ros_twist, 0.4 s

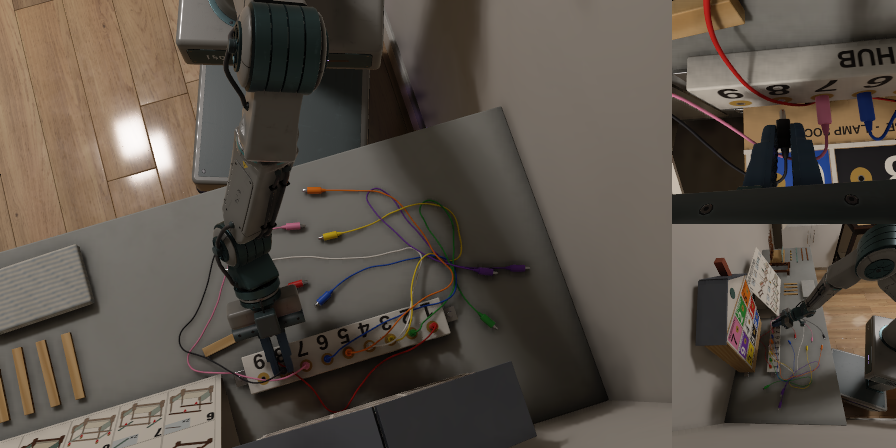R 692 73 63, 80 26 -55, -31 95 -1, 10. Camera 726 166 1309, -21 -1 -98, -3 100 -1

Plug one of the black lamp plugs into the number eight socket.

twist: {linear: {x: 0.001, y: 0.000, z: -0.051}, angular: {x: 0.00, y: 0.00, z: 0.00}}
gripper: {position: 0.000}
